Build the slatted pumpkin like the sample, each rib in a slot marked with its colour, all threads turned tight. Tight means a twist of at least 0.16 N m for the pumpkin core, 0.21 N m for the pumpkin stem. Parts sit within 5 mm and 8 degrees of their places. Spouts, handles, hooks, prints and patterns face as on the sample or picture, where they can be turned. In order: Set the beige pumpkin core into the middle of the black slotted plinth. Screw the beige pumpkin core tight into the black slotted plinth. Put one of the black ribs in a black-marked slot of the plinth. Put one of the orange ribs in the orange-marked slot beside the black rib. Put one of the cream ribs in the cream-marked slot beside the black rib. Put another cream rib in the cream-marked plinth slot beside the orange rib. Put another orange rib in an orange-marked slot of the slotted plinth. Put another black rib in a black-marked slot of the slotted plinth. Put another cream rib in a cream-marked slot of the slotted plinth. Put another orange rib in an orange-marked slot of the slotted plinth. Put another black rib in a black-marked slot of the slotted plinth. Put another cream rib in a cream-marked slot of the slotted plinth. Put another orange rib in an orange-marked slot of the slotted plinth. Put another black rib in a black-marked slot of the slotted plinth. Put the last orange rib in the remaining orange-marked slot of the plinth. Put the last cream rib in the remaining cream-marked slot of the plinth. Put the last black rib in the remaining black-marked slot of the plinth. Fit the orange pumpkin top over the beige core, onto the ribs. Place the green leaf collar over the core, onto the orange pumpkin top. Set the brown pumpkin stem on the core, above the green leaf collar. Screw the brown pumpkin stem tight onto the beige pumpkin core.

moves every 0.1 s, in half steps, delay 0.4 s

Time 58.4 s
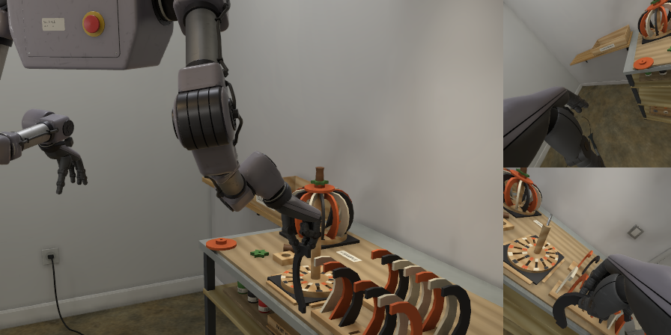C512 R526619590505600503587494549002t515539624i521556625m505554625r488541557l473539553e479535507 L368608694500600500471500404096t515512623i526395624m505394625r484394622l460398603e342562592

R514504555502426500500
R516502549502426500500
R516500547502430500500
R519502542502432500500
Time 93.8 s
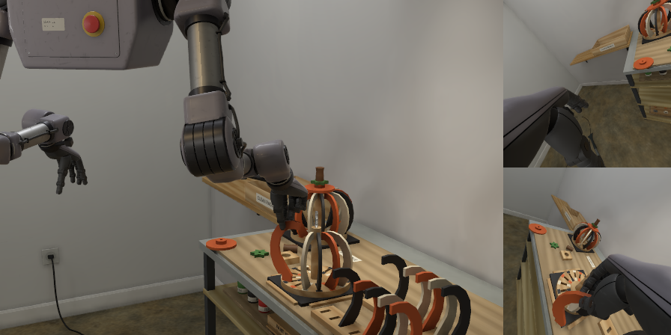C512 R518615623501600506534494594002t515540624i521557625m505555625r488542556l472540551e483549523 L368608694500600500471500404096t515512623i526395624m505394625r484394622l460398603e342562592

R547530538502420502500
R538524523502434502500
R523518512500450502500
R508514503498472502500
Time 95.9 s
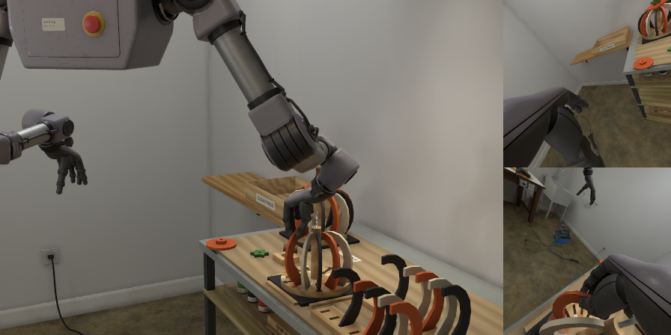C512 R528628638493600504426493567002t515540624i521557625m505555625r488542556l472540551e517553555 L368608694500600500471500404096t515512623i526395624m505394625r484394622l460398603e342562592

R500506500t500501500i500499500m500499500
Rt500499500i500501500m500501500
R500502502
Rt500500499i500501499m500501499
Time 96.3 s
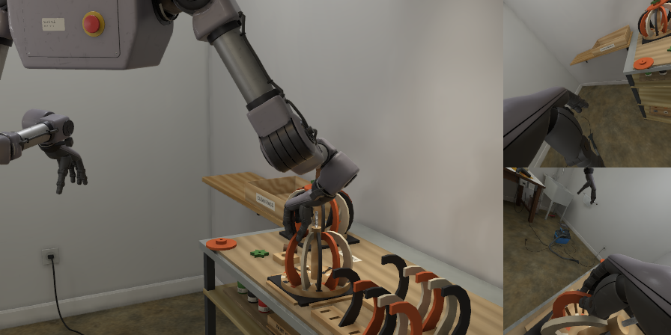C512 R528629638493600504426493567002t515540624i521557625m505555625r488542556l472540551e516554556 L368608694500600500471500404096t515512623i526395624m505394625r484394622l460398603e342562592

R498500502i500501500
Rt500497500i500505500m500504500
Rt500496500i500504500m500504500
hold
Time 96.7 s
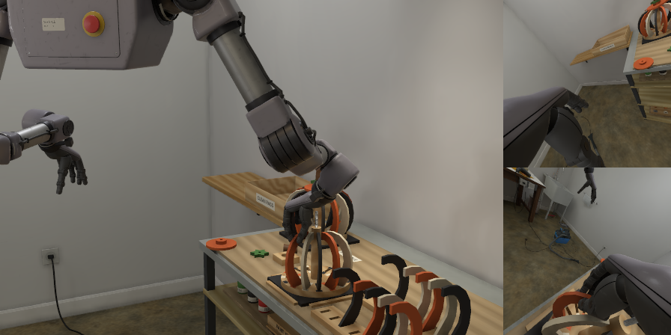C512 R527630638493600504426493567006t515537624i521559625m505557626r488542556l472540551e516554556 L368608694500600500471500404096t515512623i526395624m505394625r484394622l460398603e342562592

Ri500500501m500501500r500498505l500499504
Ri500499500r500497506l501498505
R500488500i500498500r500498507l501498506
R500470500502502500500r500500505l500499504
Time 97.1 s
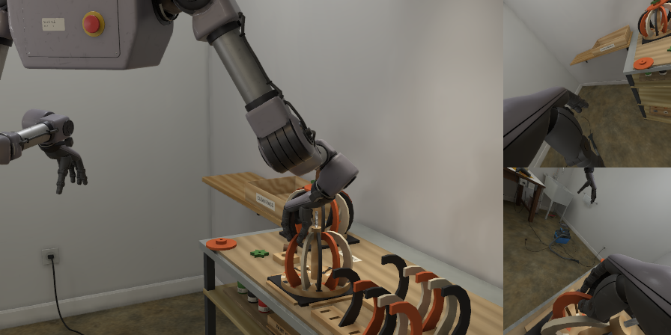C512 R527630638493600504426493567012t514535624i522562625m505560625r488542556l472540551e516554557 L368608694500600500471500404096t515512623i526395624m505394625r484394622l460398603e342562592

R503458492502520500500t501497500i500502500m500502500r500500504l500500503
R504462478500548502500i500502500l500500502
R507468466500572502500
R509472463500584500500
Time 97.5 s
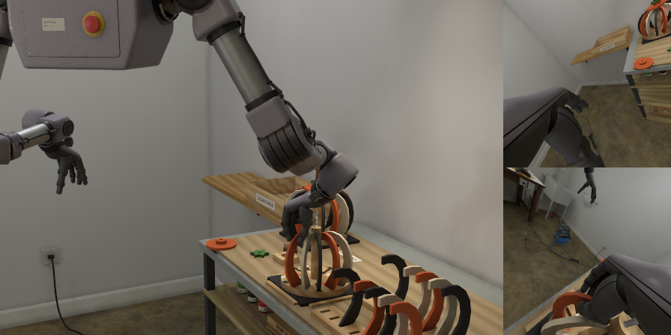C512 R527630638493600504426493567014t514533624i522562625m505561625r489540562l473538556e516554556 L368608694500600500471500404096t515512623i526395624m505394625r484394622l460398603e342562592

R513476463500584498500
R517482461500586498500
R521488460500588498500
R523494460500588498500
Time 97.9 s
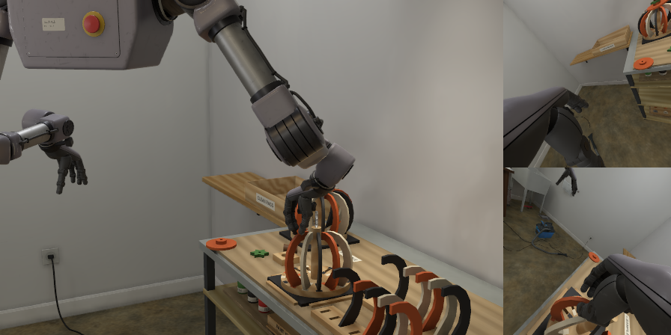C512 R528622635494600505449492586018t515530624i522563625m505563625r489540566l473538559e519547542 L368608694500600500471500404096t515512623i526395624m505394625r484394622l460398603e342562592

R523500458498588498500
R528504456498588500500
R528506454498588500500
R530508454498588498500
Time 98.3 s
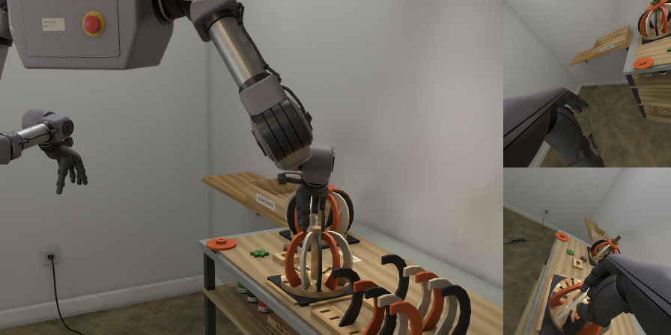C512 R532618627499600507507493600018t515530624i522563625m505563625r489540566l473538559e510543527 L368608694500600500471500404096t515512623i526395624m505394625r484394622l460398603e342562592

R530510452496588498500
R530512452496586500500
R530514452498586500500
R528516450498586500500
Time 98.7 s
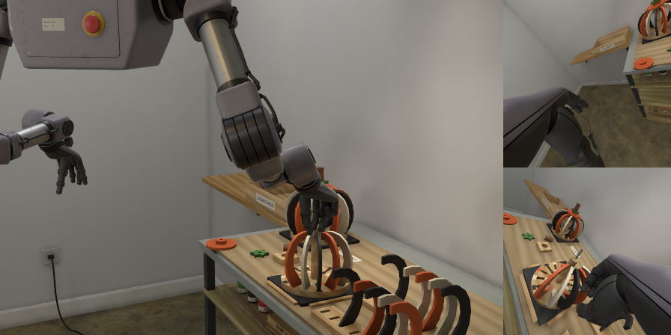C512 R537618618502600506563495578018t515530624i522563625m505563625r489540566l473538559e497546523 L368608694500600500471500404096t515512623i526395624m505394625r484394622l460398603e342562592

R530516450498588500500
R530516448496588502500
R528516448496586502500
R526516450496586502500
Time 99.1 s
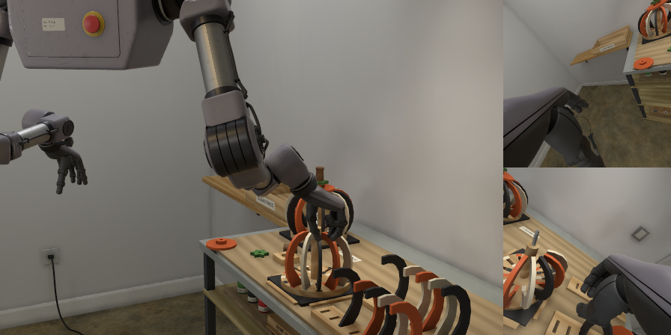C512 R543620609503600503596496528018t515530624i522563625m505563625r489540566l473538559e490550526 L368608694500600500471500404096t515512623i526395624m505394625r484394622l460398603e342562592

R526518452498588502500
R524518456498590502500
R517520465498578502500
R510522477498562502500
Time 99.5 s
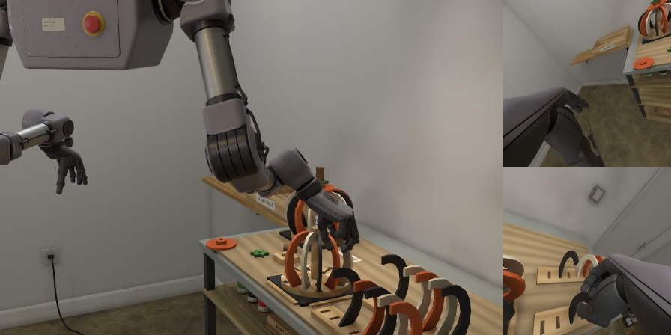C512 R549623599503600500595497469018t515530624i522563625m505563625r489540566l473538559e492554533 L368608694500600500471500404096t515512623i526395624m505394625r484394622l460398603e342562592

R505526488498540502500
R502534496
R500532498
R498518500500500500500
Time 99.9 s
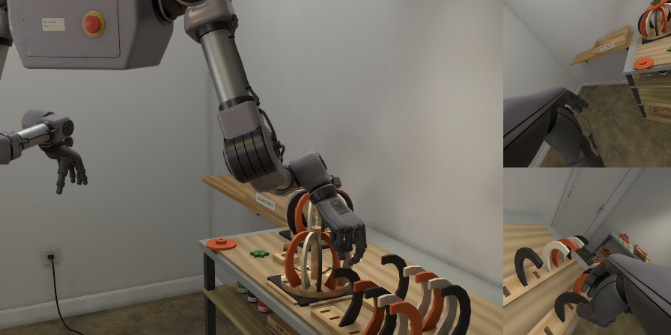C512 R554626590502600499561498421018t515530624i522563625m505563625r489540566l473538559e500556541 L368608694500600500471500404096t515512623i526395624m505394625r484394622l460398603e342562592

hold
hold
hold
hold
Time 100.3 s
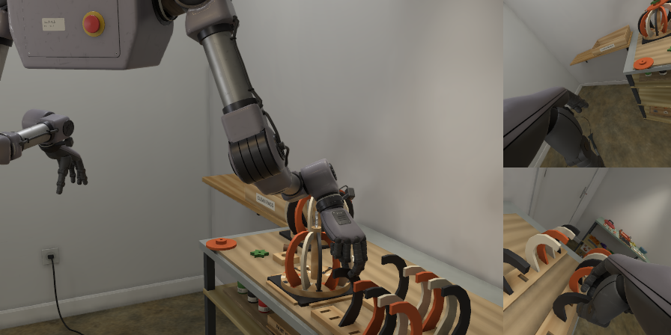C512 R554632588501600498546498411018t515530624i522563625m505563625r489540566l473538559e501558546 L368608694500600500471500404096t515512623i526395624m505394625r484394622l460398603e342562592

hold
R500498498i500499500m500498500
R500498496t500504501i500496500m500495500
Rm500495500
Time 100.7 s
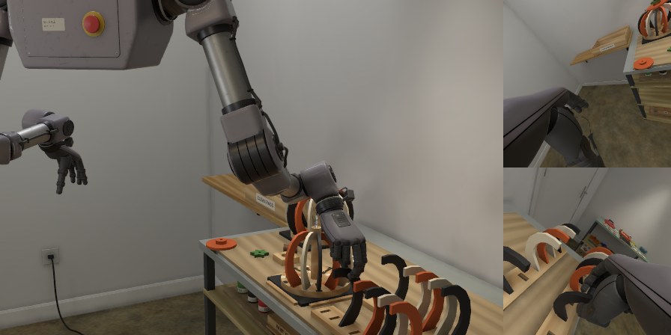C512 R554633588501600498546498411018t515530624i522563625m505563625r489540566l473538559e501558547 L368608694500600500471500404096t515512623i526395624m505394625r484394622l460398603e342562592

Ri500496500m500495500
Rt500505500i500495500m500494500
R500498500t500506500m500495500
R500482500t500506500i500495500m500494500
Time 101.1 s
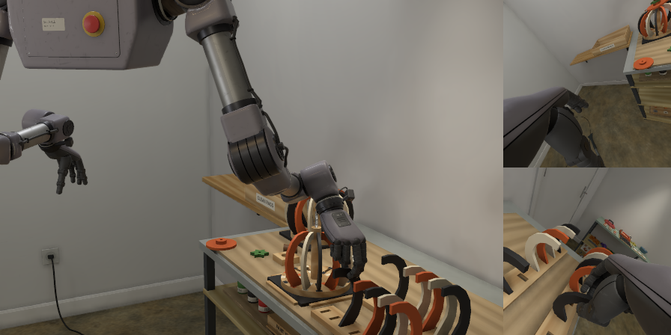C512 R554633588501600498546498411015t515532624i522561625m505560626r489540566l473538559e501558546 L368608694500600500471500404096t515512623i526395624m505394625r484394622l460398603e342562592

R500466500500496500500t500502499i500498500m500498499
R498460506500478500500t501515494i499493497m500493496r500500499l500500499
R491464515500458500500t503529487i499487494m500487492r500500497l500500497
R480464526498442500500t505537481i499482492m500483490
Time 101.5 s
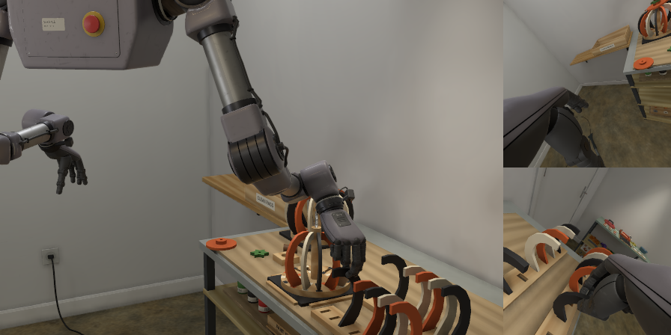C512 R554632588501600498546498411006t515536625i521557626m505555626r489540566l473538559e501558546 L368608694500600500471500404096t515512623i526395624m505394625r484394622l460398603e342562592

R471460538498432498500r500500497
R458454549500424498500i499482492m500483490r500500497l500500498
R452454554500420498500l500500498
R443454560500418498500t504534482r500500497l500500498
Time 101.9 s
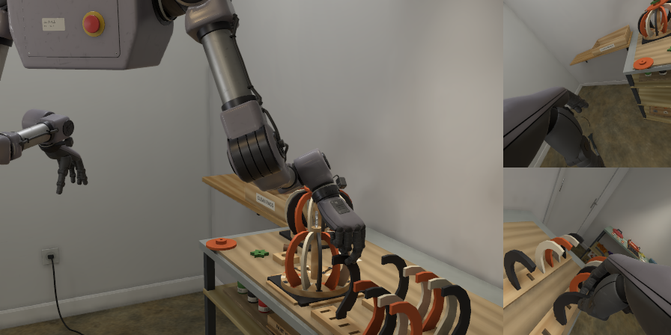C512 R553625590501600498562498422002t515538624i521556625m505554625r489540564l473538558e501556541 L368608694500600500471500404096t515512623i526395624m505394625r484394622l460398603e342562592

R439458561500420498500r500501497l500500498
R431460563502420498500
R426464566502418498500r500501498l500501498
R422470568504418498500
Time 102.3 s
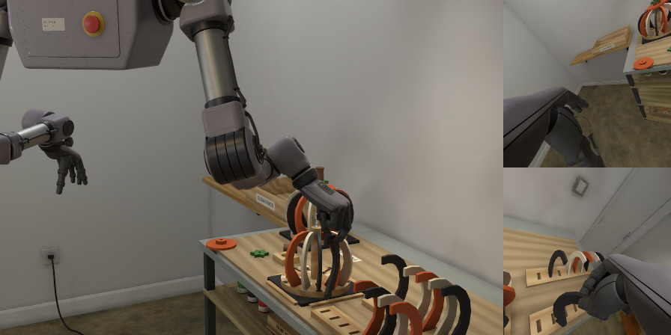C512 R545615600504600499594496465002t515538624i521556625m505554625r489540561l473538555e490555535 L368608694500600500471500404096t515512623i526395624m505394625r484394622l460398603e342562592

R420476570504418500500
R418484570504418500500r500501499l500501498
R422492568504418500500
R430502567504418502500
